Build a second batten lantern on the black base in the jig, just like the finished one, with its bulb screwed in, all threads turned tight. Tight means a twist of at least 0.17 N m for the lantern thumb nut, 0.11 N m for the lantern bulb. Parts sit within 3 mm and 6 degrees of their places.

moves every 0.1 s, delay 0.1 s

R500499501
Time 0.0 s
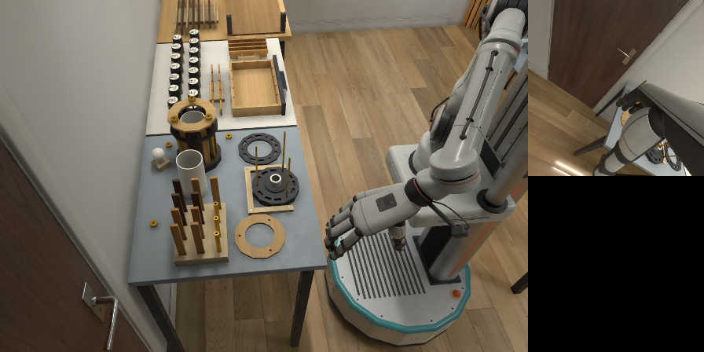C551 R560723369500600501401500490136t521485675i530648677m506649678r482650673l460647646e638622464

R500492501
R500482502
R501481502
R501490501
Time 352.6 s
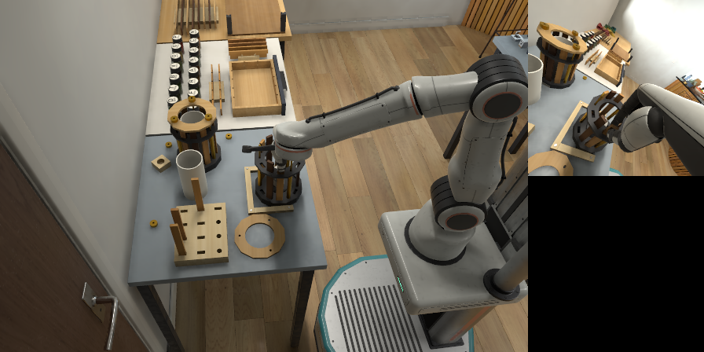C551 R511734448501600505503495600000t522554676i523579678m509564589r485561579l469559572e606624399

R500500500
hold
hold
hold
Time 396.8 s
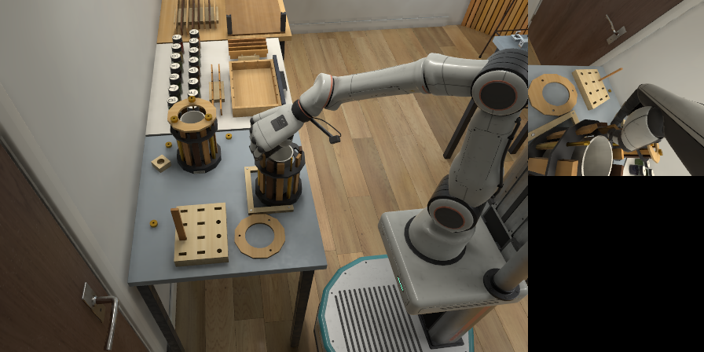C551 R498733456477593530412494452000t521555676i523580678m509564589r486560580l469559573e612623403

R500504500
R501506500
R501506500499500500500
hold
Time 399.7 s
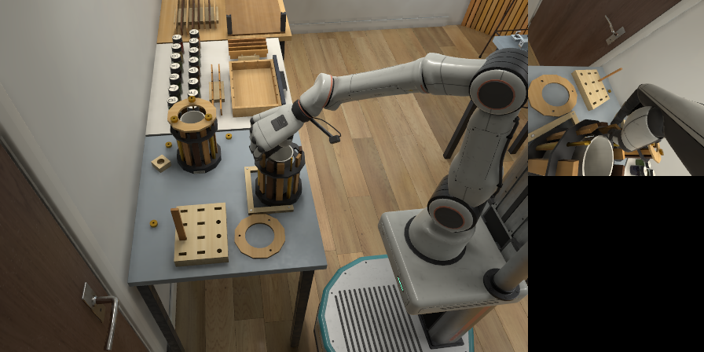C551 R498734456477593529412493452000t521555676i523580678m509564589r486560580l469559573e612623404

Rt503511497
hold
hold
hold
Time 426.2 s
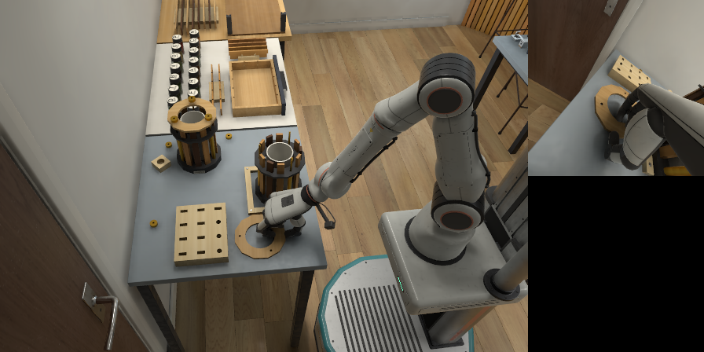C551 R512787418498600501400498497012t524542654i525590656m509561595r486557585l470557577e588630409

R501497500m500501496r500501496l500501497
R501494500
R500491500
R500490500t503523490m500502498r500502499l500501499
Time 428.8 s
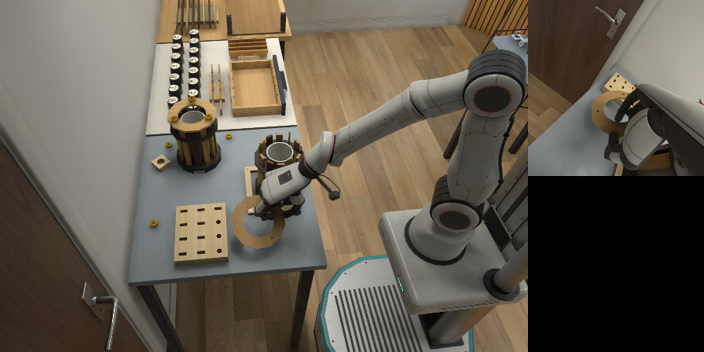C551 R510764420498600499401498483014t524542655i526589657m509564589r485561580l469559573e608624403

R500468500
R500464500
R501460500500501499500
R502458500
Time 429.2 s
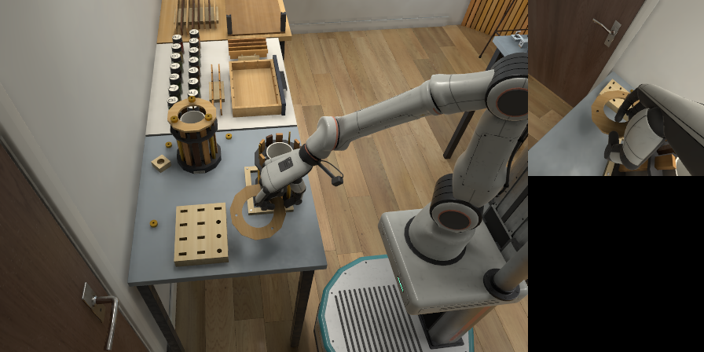C551 R509749421498600499402498482014t524542655i526589657m509564589r485561580l469559573e618623398

R502457503500502500500
R504460508499502500500
R507464517499503499500
R511471527500504499500
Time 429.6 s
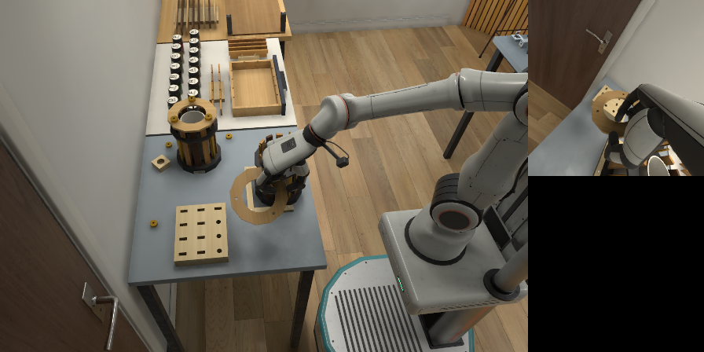C551 R510733422498600499401498484014t524542655i526589657m509564589r485561580l469559573e628623393

R513481534500504499500
R515490538500504500500t504523489i503479489
R515497540500504500500
R516500541500505499500
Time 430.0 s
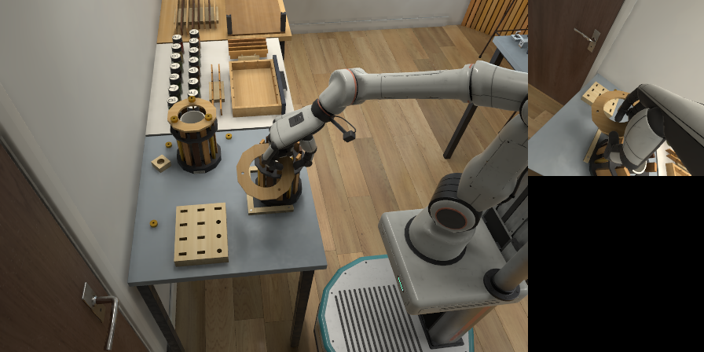C551 R515722436498600498400498491014t525542655i526589657m509564589r485561580l469559573e630624391

R515502540500505499500
R515502540500504499500
R514501537501504499500
R513502534501504500500
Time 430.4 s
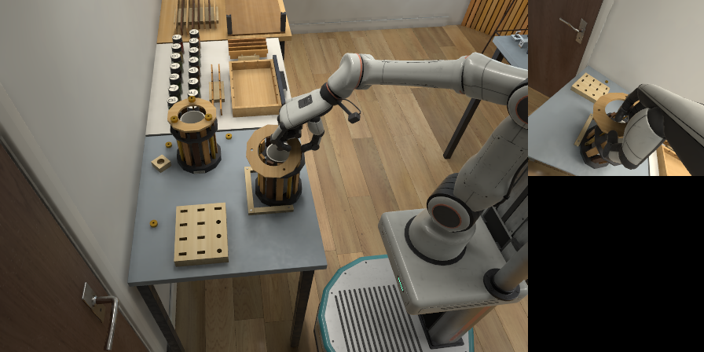C551 R522722453498600498400498498013t527542655i525589657m509564589r485561580l469559573e625623392

R510506526501503500500
R507510517
R503511508
R501508502
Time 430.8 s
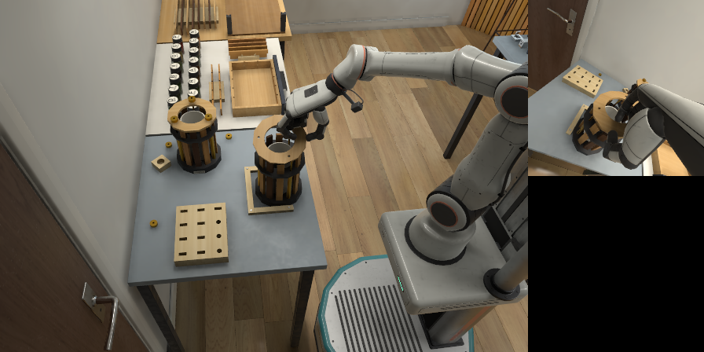C551 R526725465498600498400498502013t527542655i525589657m509564589r485561580l469559573e621623396

R500505499t500522489
hold
hold
hold
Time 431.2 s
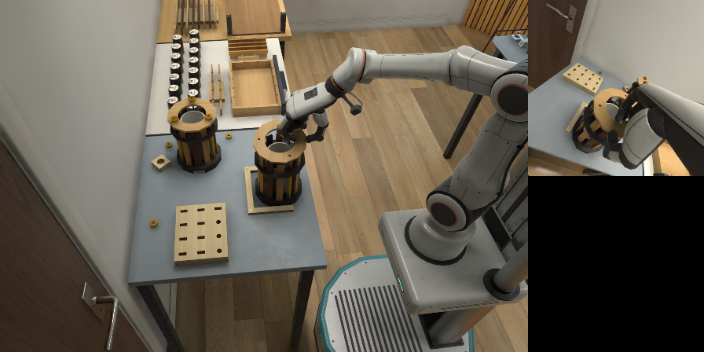C551 R526727466498600498400498502013t527542655i525589657m509564589r485561580l469559573e620623397

hold
R501499500499500500500
R501499501498499501500
R501500501497498501500
R501502501496497501500
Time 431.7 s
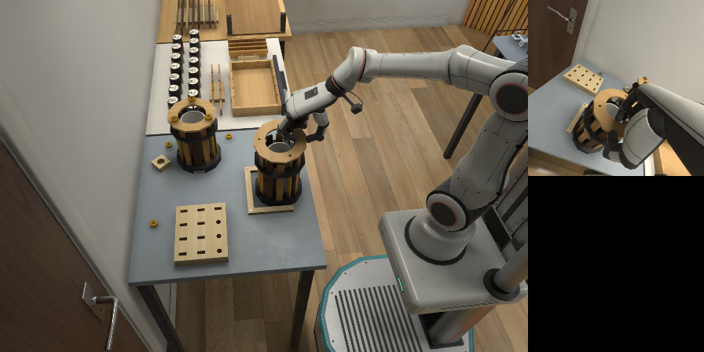C551 R526727466498600496400498501013t527542655i525589657m509564589r485561580l469559573e620623398

R500502502495497501500
R500502502495497501500
R501502501495497501500
R501502500496498501500
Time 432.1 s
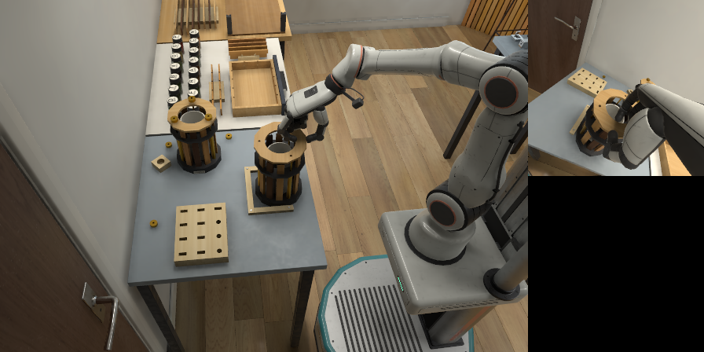C551 R527728466497599489400497496013t527542655i525590657m509564589r485561580l469559573e617623402

R500501500497498500500t499522490i504478488
R500501500498499500500
hold
R501500500499500500500
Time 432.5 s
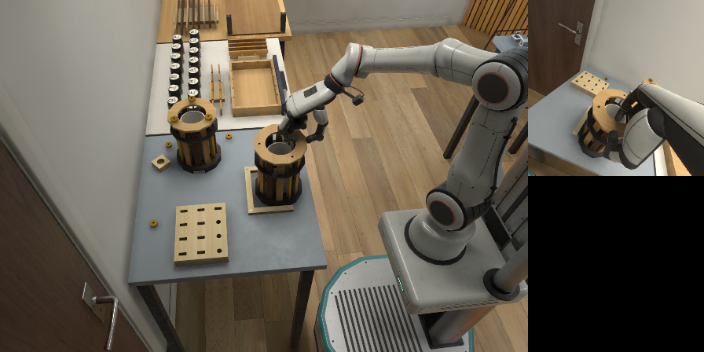C551 R527729466497599485400496494013t526542655i526590657m509564589r485561580l469559573e615623405

R501502499
R501503499
R501504499
R501505499
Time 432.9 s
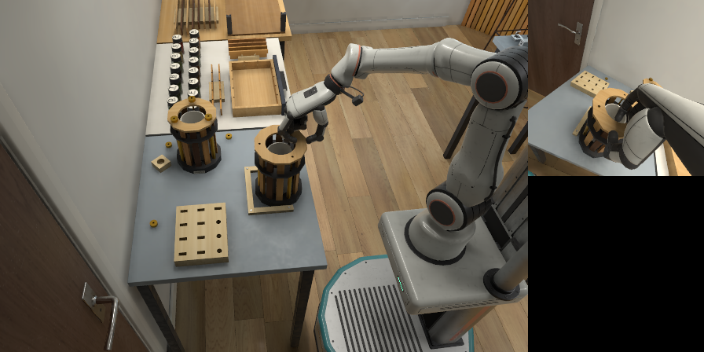C551 R527730466497599484400496495013t526542655i526589657m509564589r485561580l469559573e614623406

hold
hold
hold
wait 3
R501499499501501500500
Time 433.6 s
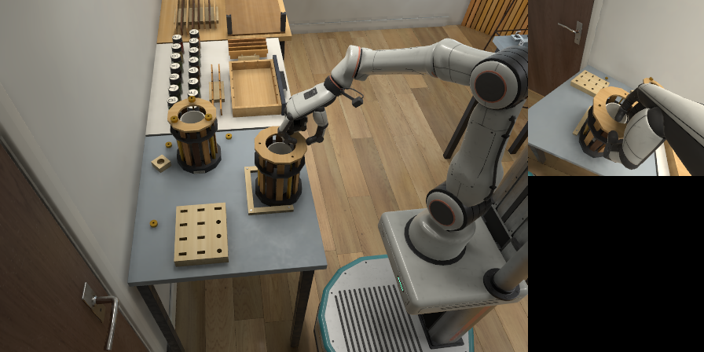C551 R527731466497599484400496495013t526542656i526589657m509564589r485561580l469559573e614623407

R501499499501502500500
R501499498500502500500
R500499499
R500499499500501500500
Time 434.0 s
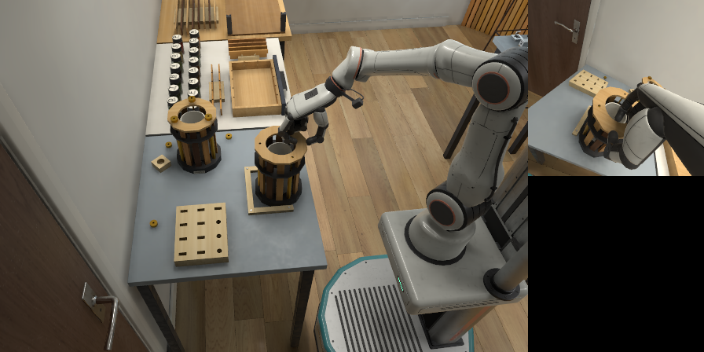C551 R527731466496599484400496497013t526542656i526589657m509564589r485561580l469559573e615623405

R500500499500500500500
R500501499500499500500
hold
hold
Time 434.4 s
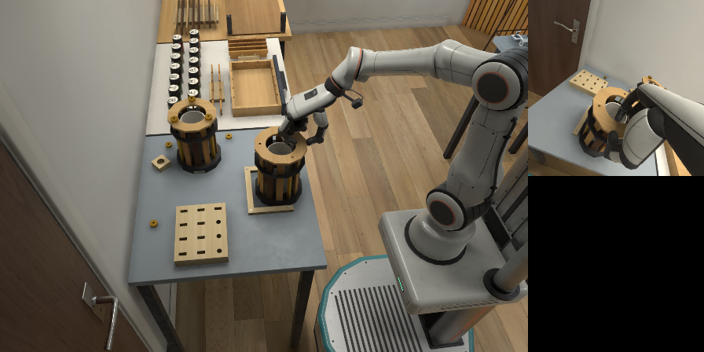C551 R527732466497599484400496497013t526542656i526589657m509564589r485561580l469559573e615623406

hold
Rt500522488
hold
hold
R500503500500499499500
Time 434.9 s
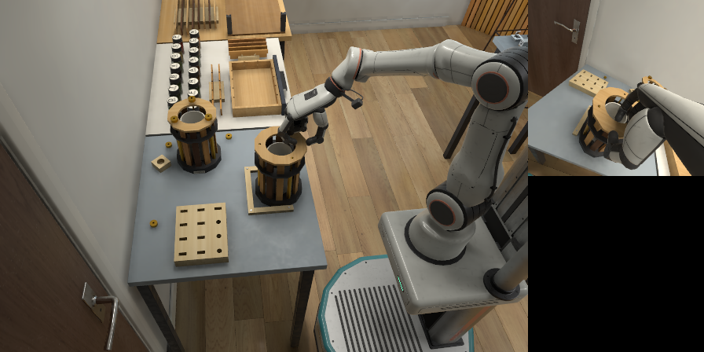C551 R527732466497599484400496497013t526542655i526589657m509564589r485561580l469559573e615623406

R499505500500500497500
R499505499500500497500
R500504499
R500502499500500499500
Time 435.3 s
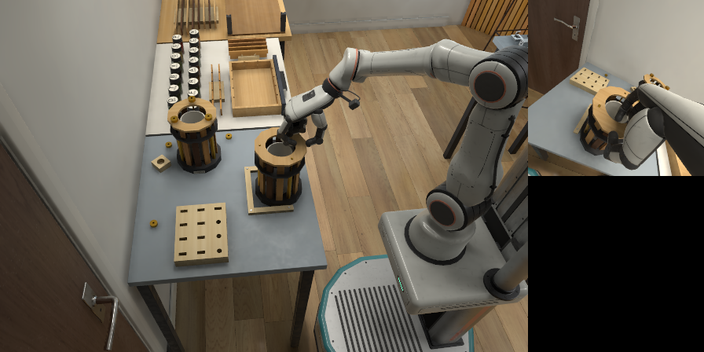C551 R527733466500599484400499497014t525541656i526589656m509564589r485561580l469559573e614624407

hold
R501500499
hold
Ri503480490
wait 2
R500498499501500497500
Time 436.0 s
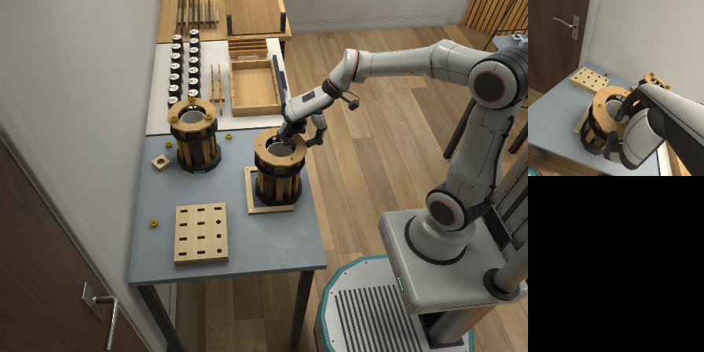C551 R527734466500599484400499498014t525541656i526589656m509564589r485561580l469559573e613624407

R499497500501500496500
R499498500500500496500
R499500500500500496500
R500502499
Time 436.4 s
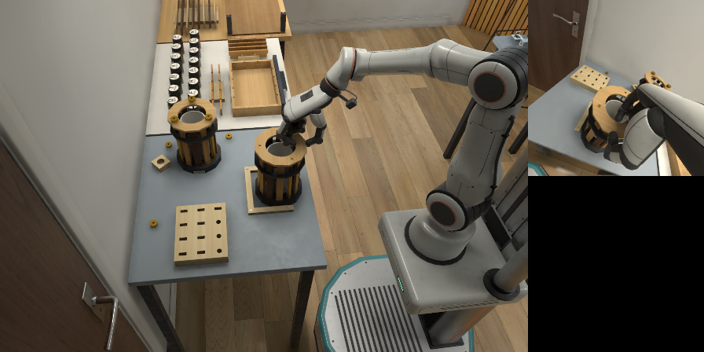C551 R526733466504599485400503498014t525541656i526588656m509564589r485561580l469559573e613624407

R500503499
Rt500524487i502481492
hold
hold
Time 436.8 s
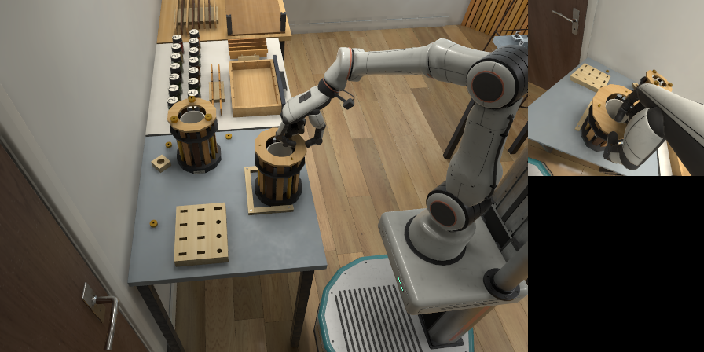C551 R526734466505599485400505498014t525541656i525588655m509564589r485561580l469559573e613624407

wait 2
Rt501513494i502490496
Rt500499500i500499500
Ri500501500
Rt500498500i500502500
Rt500497500i500503500
R501500500t499495500i499506500m500499504r500499502l500499502
Rt499493500i498509500m500498509r500500505l501497507
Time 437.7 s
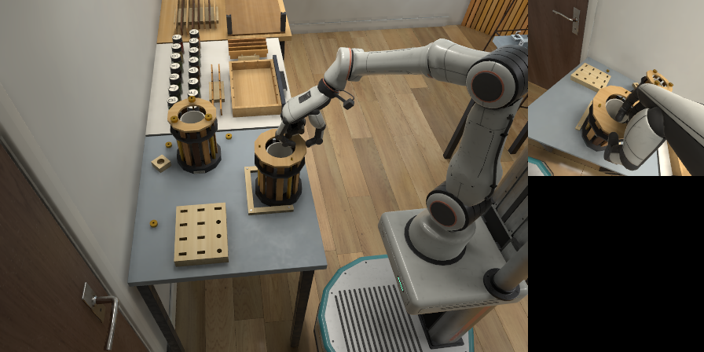C551 R526734466506599485400506498017t524539656i525590656m509564589r485561580l469559573e612624408

Ri499508500m500497511r500498505l501498505
Rt500497499m500499510r500497509l502497505
Rm500500507r500498507l501498504
Rr500501505l501498504
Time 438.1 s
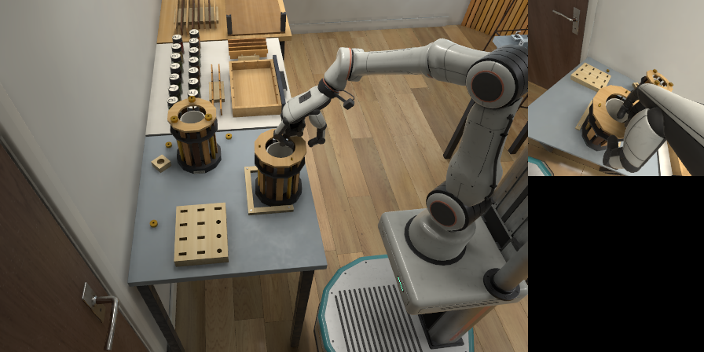C551 R527734466506599485400506498026t523533655i524599656m509561601r486559586l469557578e612624408

Rr500500503
Rt500501500m500500501r500500502l501500502
Rr500499502l500501502
Rr500499502
hold
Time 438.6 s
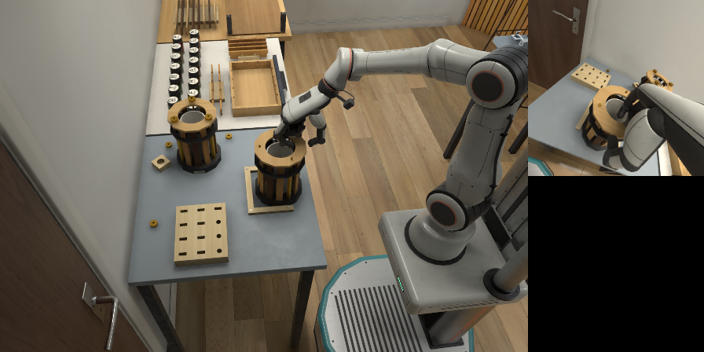C551 R526734466506599485400506498026t523533655i524600656m509561605r486558593l470555584e612624408

hold
R500477499
R500458499
R500465499
hold
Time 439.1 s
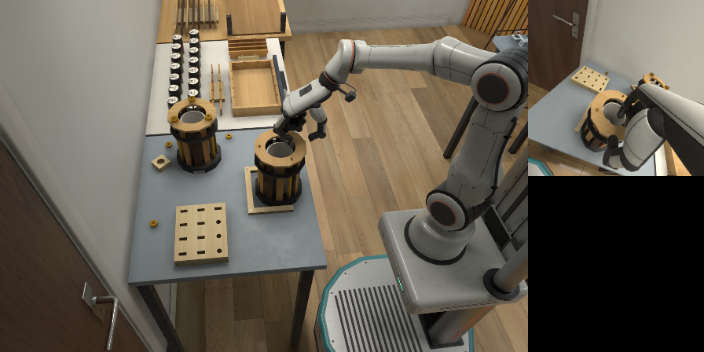C551 R526725466505599485400505498026t523534655i524600656m509561605r486557594l469556584e615623404

R500499500
R500500500
Ri500500501
Rt500497505i500505508m499500506
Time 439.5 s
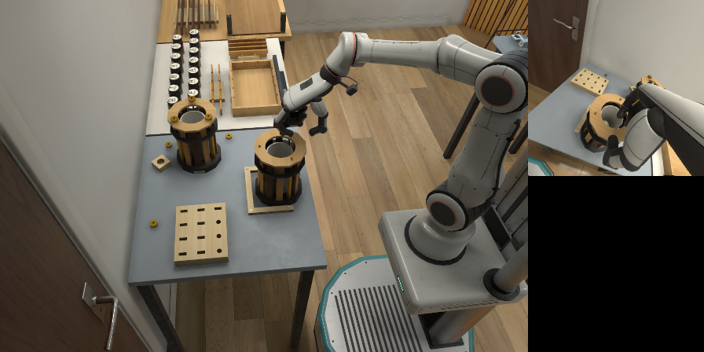C551 R526722466506599485400506498026t523534655i524600656m509561605r486557594l469556584e615623404

Rt500484517i501521519m498505530
Rt502470522i504537520m498535560
Rt500461515i505536512m500568562
Rt499467504i508525502m502580540
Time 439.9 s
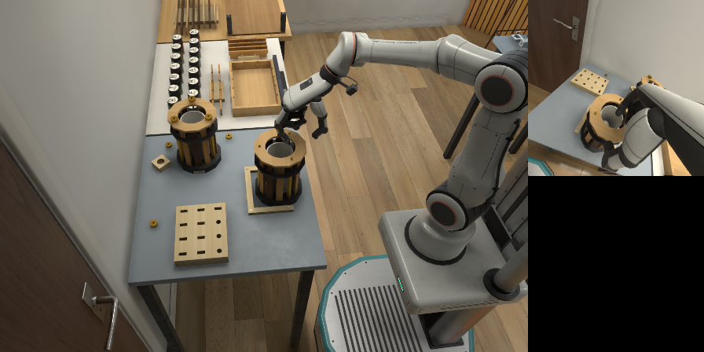C551 R526723466506599485400506498055t524518671i524622675m507567638r486557594l469556584e615623404

Rt497481499i507507500m502548515
Rt498491498i505505499m501526501
hold
hold
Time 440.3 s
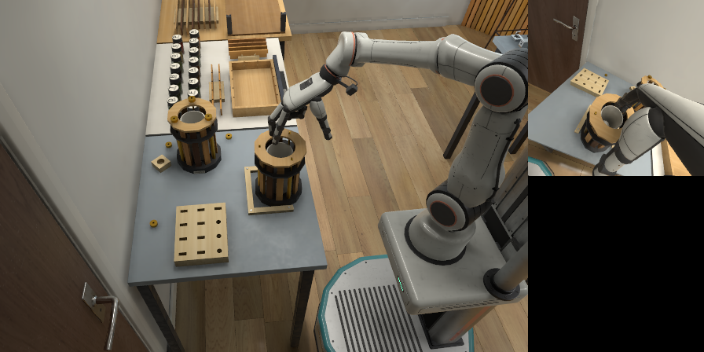C551 R526723466506599485400506498136t522485675i533646678m509643679r486557594l469556584e615623404

hold
R484494494501502500500t500505502i500498501m500497500
R466490489501504500500t500511501i500492501m500491500
R455494485502505500500t500516501i500488501m500488500
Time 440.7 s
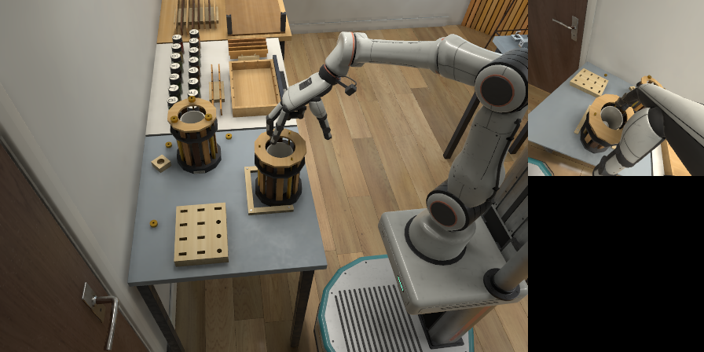C551 R524722465506599485400506499136t522485675i534648677m509648678r486557594l469556584e615623404

R450501484503505501500t500513500i500491499m500488500
R449503483503506502500t500512500i500496498m500488500
R448504483502506502500t500513500i500495499m500488500
R449504483502506502500t500515500i500489500m500488500
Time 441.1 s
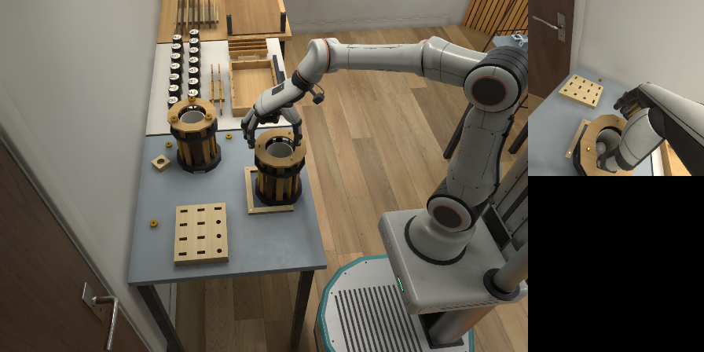C551 R503721459506599488400507507110t522503676i533635678m509633678r486557594l469556584e609624406

R449505482503506503500t500513500i500488500m500488500
R450506482503506503500t500511500i500489500m500488500
R450508483503506503500t500510500i500488500m500488500
R450513484503505502500t500509500i500488500m500488500
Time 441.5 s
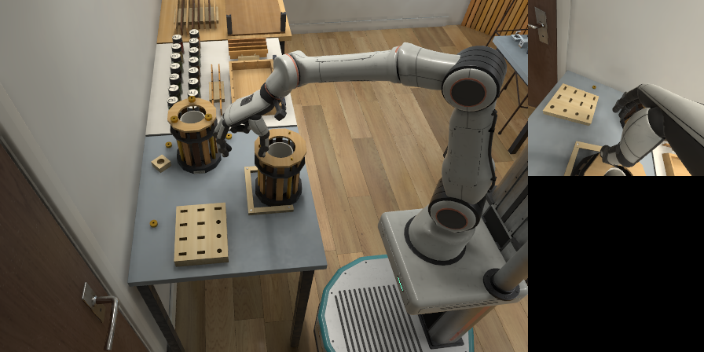C551 R481724451504599490401506516080t522519677i533622678m509618678r486557594l469556584e599626409

R451517483503505502500t500508500i500488500m500488500
R453521484502506503500t500508500i500488500m500488500
R456524485502505503500t500508500i500488500m500490500
R457527485502505503500t500507500i500489500m500495500
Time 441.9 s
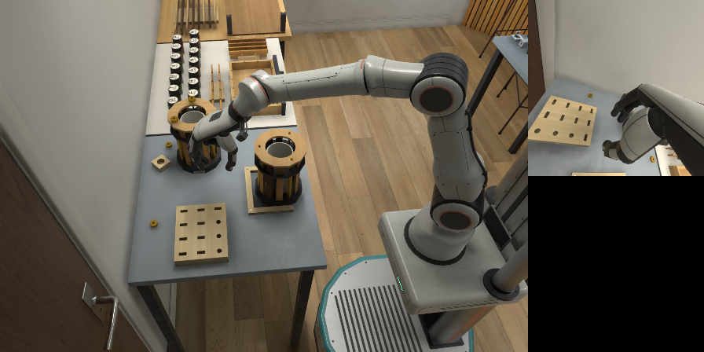C551 R460732444503600493403505524054t522529677i533607678m509603678r486557594l469556584e584632411

R457529485503505502500t500502500i500495500m500497500
R458529486503505502500t500503500i500497500
R459530486502505503500t500505499i500497499m500496499r500500499
R459530485502505503500t500501500i500499500m500499500r500501500
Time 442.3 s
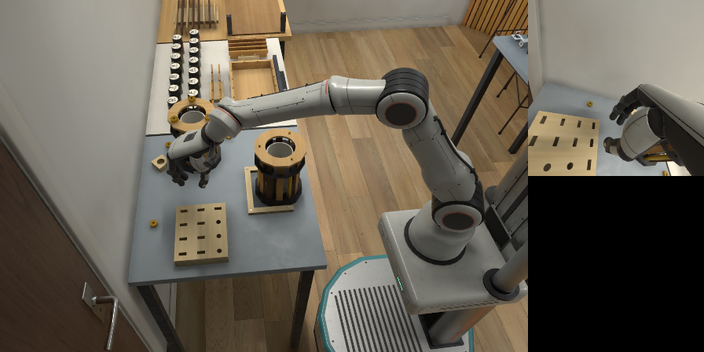C551 R442745438502600496405503531041t522535677i533597678m509597678r486557594l469556584e568641411

R459529486503505502500t500504499i500497499m500498499r500500499l501500500
R457530486503505502500t500499501i500501501m500502501r500500501
R459530486503504503500
R461530487502504503500
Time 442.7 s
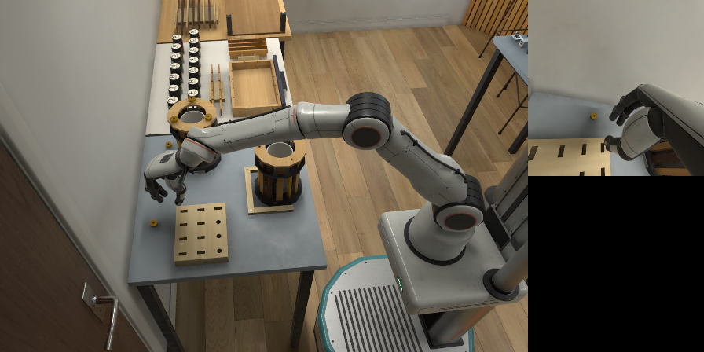C551 R424758432501600498407502538035t522539676i533595678m509595677r486557593l470556584e552656409

R466529489502504502500t500499500
R479525493
R491520497501501502500
R498510500
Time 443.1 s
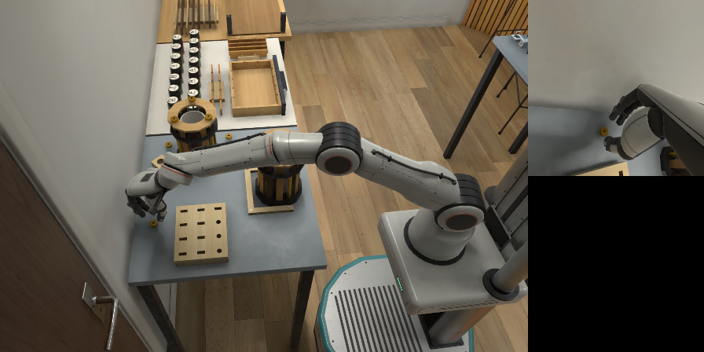C551 R410771427501600500409501542038t522537677i533596679m509596678r486557594l470556584e540674406

R500503499
hold
hold
hold
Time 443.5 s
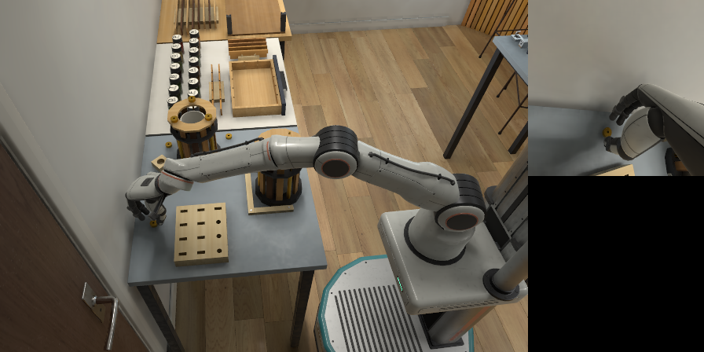C551 R409774427499600501409499542038t521537677i533596679m509596678r486557594l470556584e540675406

hold
hold
R501498501
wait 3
R502506500
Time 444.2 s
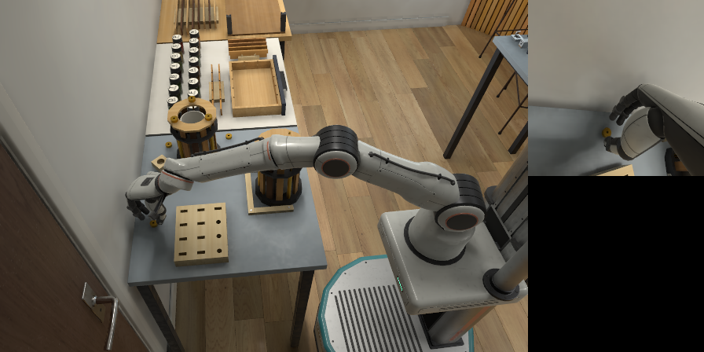C551 R409774427499600501409499542038t521537677i533596679m509596678r486557594l470556584e540675406

R503514500501501501500
R502516500
R501511499
R501507500
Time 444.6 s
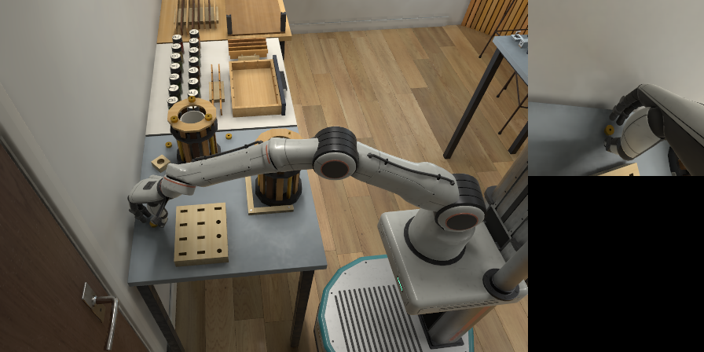C551 R410779427498600502410498543038t521537677i533596679m509596678r486557594l470556584e539676406

R501505500
R501501500
hold
hold
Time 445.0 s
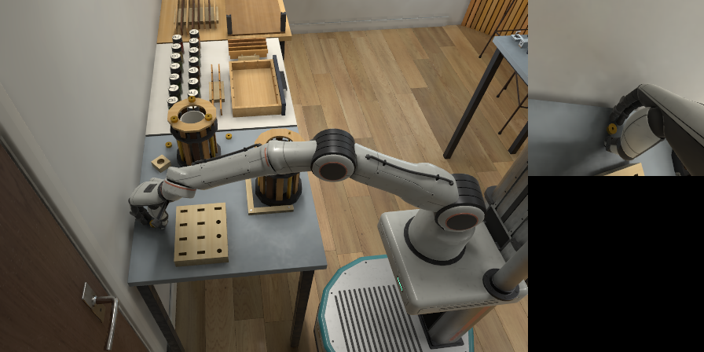C551 R410781427499600502410498543038t521537677i533596679m509596678r486557594l470556584e539678406

R501499500t500503500i500495500m500497500
Rt500506500i500493500m500494500
Ri500493500
Rt500505500i500493500m500494500
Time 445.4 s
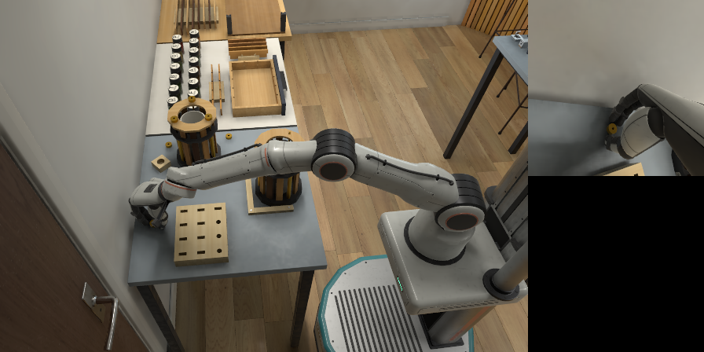C551 R410781427498600502410498543030t522541677i533591679m509592678r486557594l470556584e539677406

Rt500504500i500493500m500494500
Rt500504500i500493500m500494500
Rt500505500i500492499m500494500
Rt499500500i500498499m500494500
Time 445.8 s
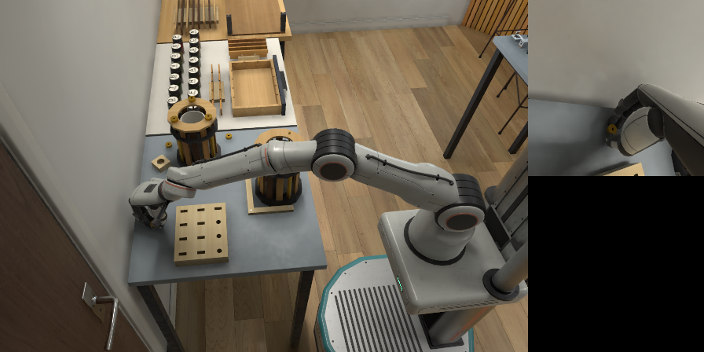C551 R410781427498600502410498543019t522545677i534584679m509585678r486557594l470556584e539677406

Rm500494500
Rt500500499m500494499
Rt501508498i499495499m500499499r500500499
Rt501513497i499493499m500498498r500500496l500500497
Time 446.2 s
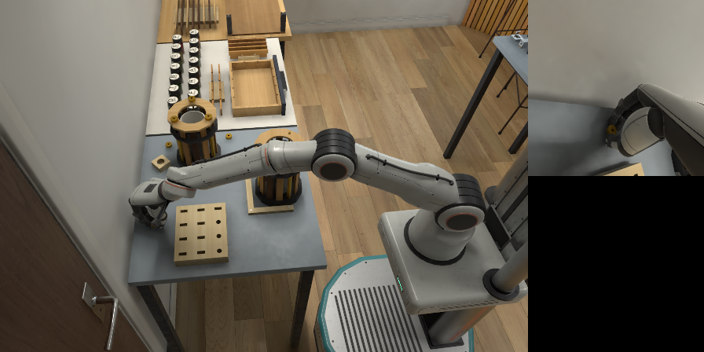C551 R410781427498600502410498543017t521543677i534583678m509580679r486557594l470556584e539677406

Rt501511498i499495499m500500499l501500496
Ri499494498m500498498r500500496
Rt501510498m500496498r500500496l501501496
Rt501511497i499493498r500500496
